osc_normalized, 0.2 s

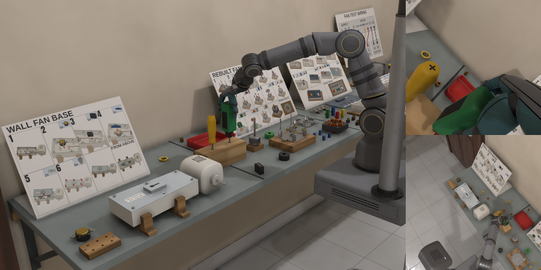R 513 232 186, 0 0 -100, 100 -5 0, 52, tips 13 8 104, 18 73 105, 4 72 105. Base. Camera -574 1328 703, 70 -62 -36, -68 -73 -5

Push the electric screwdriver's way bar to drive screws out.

[0.000, 0.000, 0.000, 0.000, 0.000, 0.000, -0.08, 0.000, 0.016, 0.000, 0.000, -0.015, 0.000, 0.000, -0.017, 0.000, 0.000, 0.000, 0.000]
